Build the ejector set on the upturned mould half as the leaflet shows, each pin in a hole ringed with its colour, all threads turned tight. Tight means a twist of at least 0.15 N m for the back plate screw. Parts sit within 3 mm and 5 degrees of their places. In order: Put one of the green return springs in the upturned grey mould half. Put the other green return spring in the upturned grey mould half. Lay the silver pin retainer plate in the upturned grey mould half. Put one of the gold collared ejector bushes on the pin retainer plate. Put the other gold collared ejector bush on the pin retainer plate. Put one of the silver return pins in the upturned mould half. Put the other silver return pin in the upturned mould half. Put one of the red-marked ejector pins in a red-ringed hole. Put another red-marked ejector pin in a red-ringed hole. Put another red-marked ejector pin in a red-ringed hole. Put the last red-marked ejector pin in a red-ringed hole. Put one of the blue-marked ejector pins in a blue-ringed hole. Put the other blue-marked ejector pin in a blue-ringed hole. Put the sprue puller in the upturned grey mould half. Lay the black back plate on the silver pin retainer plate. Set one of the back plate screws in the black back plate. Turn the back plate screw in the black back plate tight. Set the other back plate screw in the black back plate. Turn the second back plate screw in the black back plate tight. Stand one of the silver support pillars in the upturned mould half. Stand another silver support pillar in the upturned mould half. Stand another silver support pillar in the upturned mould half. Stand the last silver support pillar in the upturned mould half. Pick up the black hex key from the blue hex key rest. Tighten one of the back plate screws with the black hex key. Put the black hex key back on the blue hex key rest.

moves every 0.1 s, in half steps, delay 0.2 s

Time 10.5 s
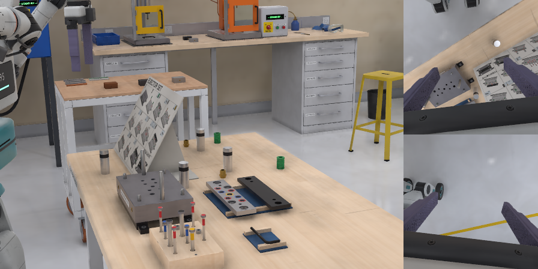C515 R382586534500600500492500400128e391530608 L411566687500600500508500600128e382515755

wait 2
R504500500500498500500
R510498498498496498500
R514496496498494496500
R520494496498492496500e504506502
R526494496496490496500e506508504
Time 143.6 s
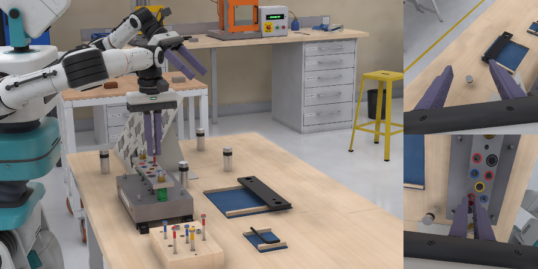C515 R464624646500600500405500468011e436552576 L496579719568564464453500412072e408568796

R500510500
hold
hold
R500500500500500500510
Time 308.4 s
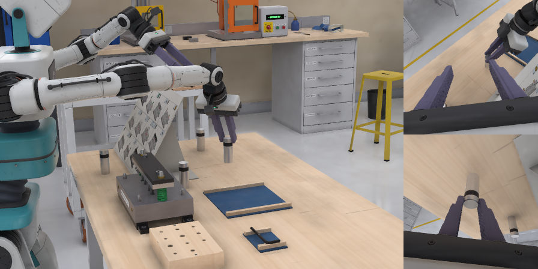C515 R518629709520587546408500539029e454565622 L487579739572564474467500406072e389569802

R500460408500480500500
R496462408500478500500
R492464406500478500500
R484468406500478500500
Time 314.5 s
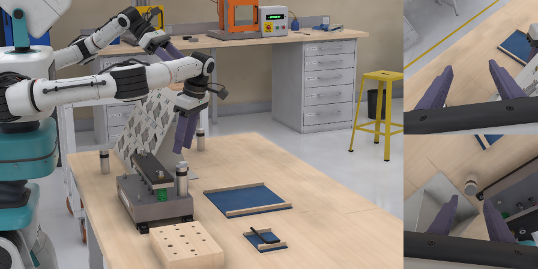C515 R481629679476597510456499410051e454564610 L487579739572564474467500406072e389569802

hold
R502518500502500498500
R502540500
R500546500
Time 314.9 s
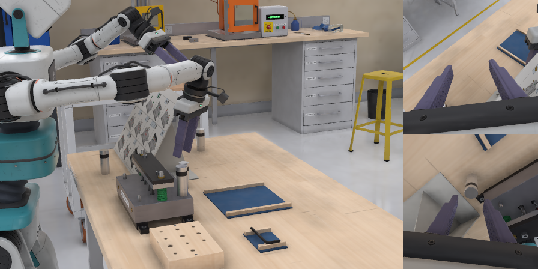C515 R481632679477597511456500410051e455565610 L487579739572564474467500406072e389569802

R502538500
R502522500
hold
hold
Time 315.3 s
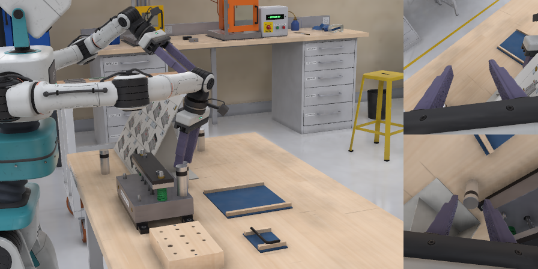C515 R482641679477597511456500410051e455570609 L487579739572564474467500406072e389569802

R498498500500500500460
R500498500500500500460
R500500500500500500460
hold
R500500500500500500471
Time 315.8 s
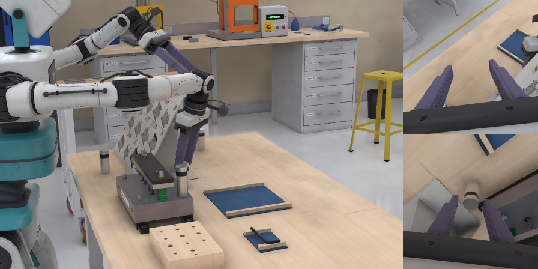C515 R482641679477597512456500410039e455570609 L487579739572564474467500406072e389569802

hold
R500496500
R500478500
R498452498e498472496
R496426490e496456488
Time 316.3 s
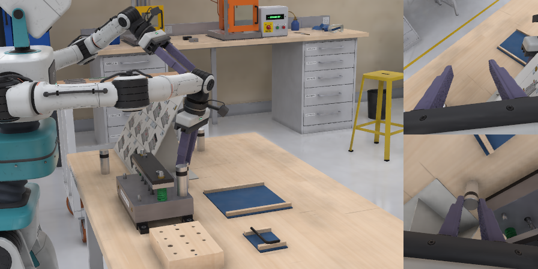C515 R482640679477597511456500410029e455570609 L487579739572564474467500406072e389569802

R492410480500498500500
R487408466502496500500
R481414452502494500500
R475426438500492500500
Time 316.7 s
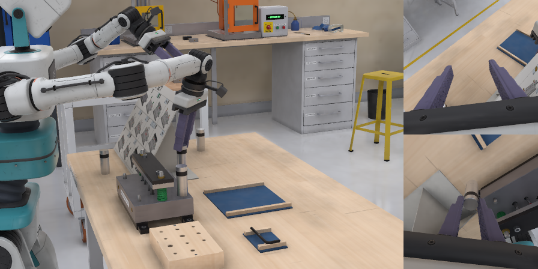C515 R480624676477597512457501410029e454562607 L487579739572564474467500406072e389569802

R469436431498492502500
R467444425500492502500
R467450419500490502500
R466458415500490500500e469484431
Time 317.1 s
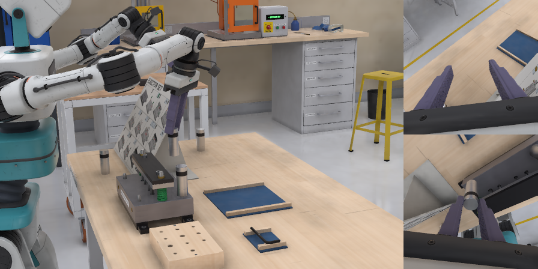C515 R475608662477597510462501408029e451555594 L487579739572564474467500406072e389569802

R464466413500490500500e463490427
R462474411500490502500e461498429
R462482409498488502500e459506431
R462492409498488502500e455512431
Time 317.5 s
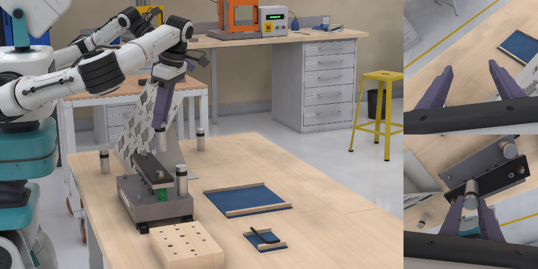C515 R466600640476597509470501405029e441552573 L487579739572564474467500406072e389569802

R462504411500490502500e451518433
R464524417500492500500e449528435
R471546427498492500500e451532443
R479566448498494502500e463534459
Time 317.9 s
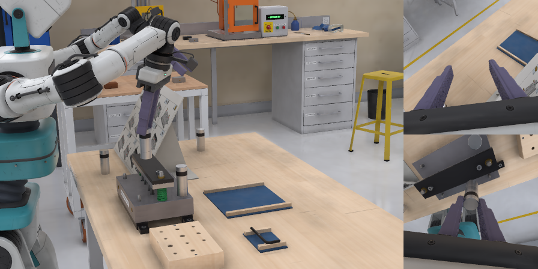C515 R459600622475597507476501403029e433555562 L487579739572564474467500406072e389569802

R487576472e475532472
R496562488
R500540496500498500500
R500520500
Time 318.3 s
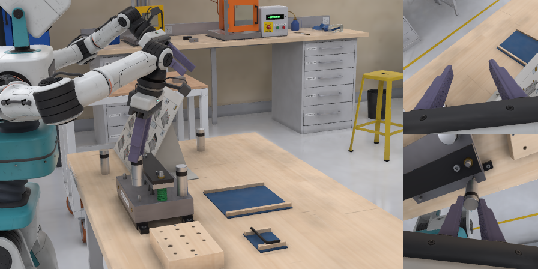C515 R455615612475597506479500402029e425562552 L487579738572564474467500406072e389568802

hold
hold
hold
R502502498
R504508498
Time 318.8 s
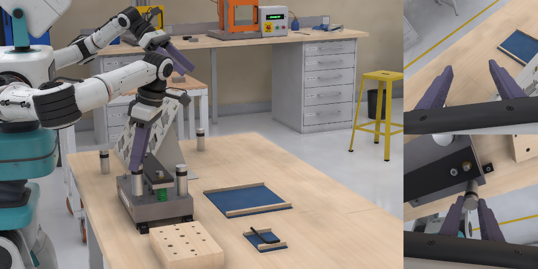C515 R455619612475597506480501402029e424564551 L487579738572564474467500406072e389568802

R504512498
R502514500
R500514500
R498510500
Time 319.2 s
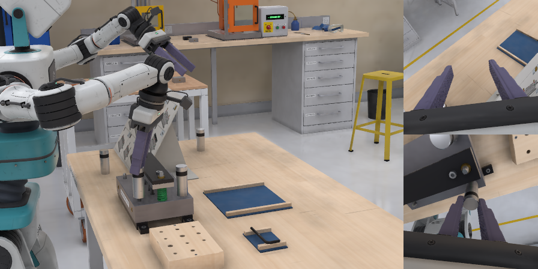C515 R455622612475597506480501402029e424565551 L487579738572564474467500406072e389568802

R500504500
R500500500
hold
hold
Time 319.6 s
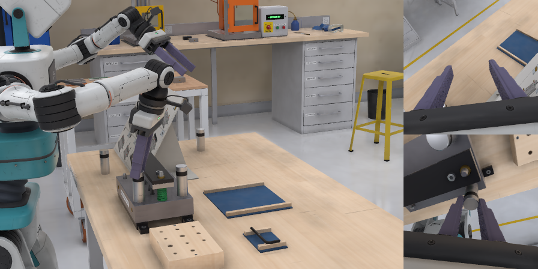C515 R455624612475597506480501402029e424566551 L487579738572564474467500406072e389568802

hold
R500500500500500500510 L486486496502500504500
R500496500500500500509 L468476491504502508492
R500478500 L440484479506502514500
R502454498 L415498472508502522486
R512438484500504498500 L403506470508504526500
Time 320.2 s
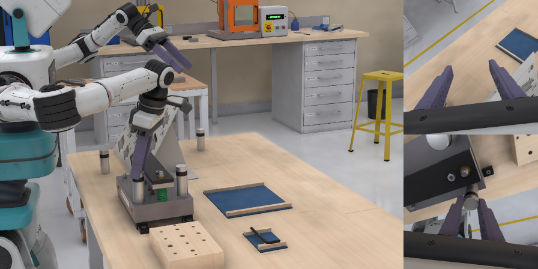C515 R455624612475597506480501402029e424566551 L484577737570566475466500406072e390567802

R525438464498506496500 L399514468511506528484
R543458441498508492500 L401528468513504530500
R555482425496510490500e482494488 L405542470513504530500e514480490
R560492417496512490500e482494488 L411556472513504530500e512486492
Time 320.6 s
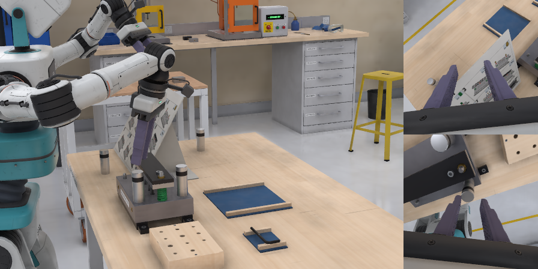C515 R458612608477597506478501402038e424563551 L464578731557579478464500407053e391562801

R560492415496512488500 L420568477511504530500e516496490
R560494415494512488500 L428578479511504530500e520504490
R562494415494512488500 L432582481513504528500
R562494415494510488500 L434582481513506528500
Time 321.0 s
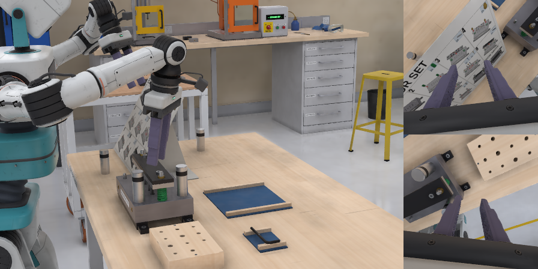C515 R473608588486599505468501405038e420562548 L442592724535592485461501408053e395559798

R562494415494510488500 L436582481511504528500
R561494419494512488500 L436580483510504526500
R555494425494510490500 L438580483510504524500
R543494441494508492500 L448580485508504522500
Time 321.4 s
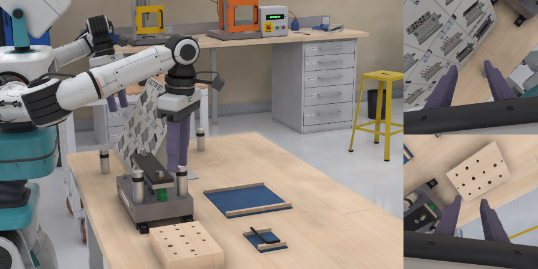C515 R485607572493600503462501408038e421562549 L429608720517598493458501409053e400562795

R531496459496506492500 L460578489506502516500e522530488
R518498480 L476564494504502508500
L490544498502502504500
R500502500498500500500 L498522500
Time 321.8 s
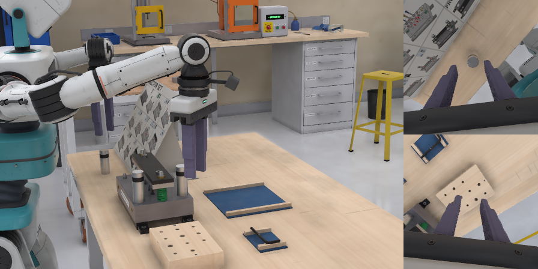C515 R494606558499600501455501411038e423561551 L418626717502600499456500410053e407568791

R500502500
hold
hold
L502520500
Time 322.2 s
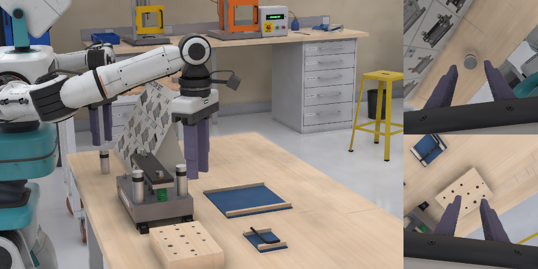C515 R495606558500600500455500411038e424561551 L416632717500600500455500411053e408572791

L502540500
L502546500500498500500
L502538498
L502522498
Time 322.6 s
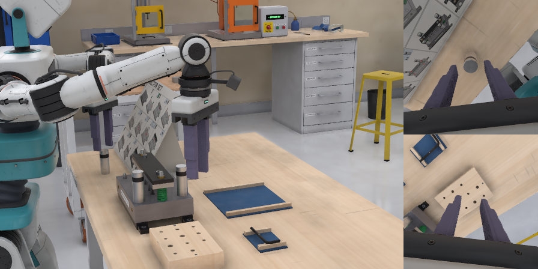C515 R495606558500600500455500411038e424561551 L417638717500600500455500411053e408574791

hold
hold
L500500500500500498460
L500500502500500498460
